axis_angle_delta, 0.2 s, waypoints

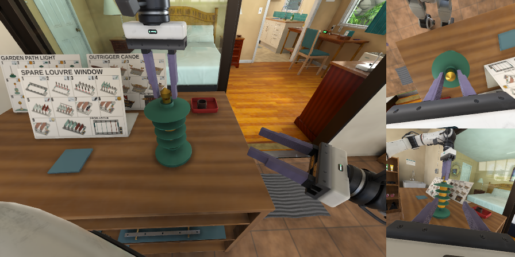R 440 -39 199, 27 96 0, 96 -27 0, 77. L 465 241 271, 0 0 -100, -27 96 0, 42. Base. Head 21 42. Camera 148 31 466, 69 27 -67, 37 -93 0

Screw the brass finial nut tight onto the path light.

right position: 0.0 0.0 0.0
left position: -0.1 0.0 0.0; rotation: 0.00 0.00 1.00 29.0
head: -0.1 0.0
